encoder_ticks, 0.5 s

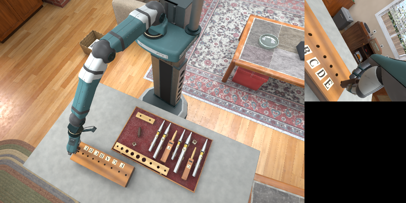R joints 2 79 57 5 -25, 795 -25 129, 8 -26 -96, 95 31 -1, 12, tips 15 32 124, 22 58 126, 4 60 125. Torso joints 907. Base. Camera 693 504 1154, -33 -31 -89, -60 80 -5
2069,2943,2692,2110,1759,12,15,32,124,22,58,126,4,60,125,907,0,0,2048

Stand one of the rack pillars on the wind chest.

2073,2986,2611,2143,1756,0,17,43,121,21,50,123,4,57,124,907,0,0,2048
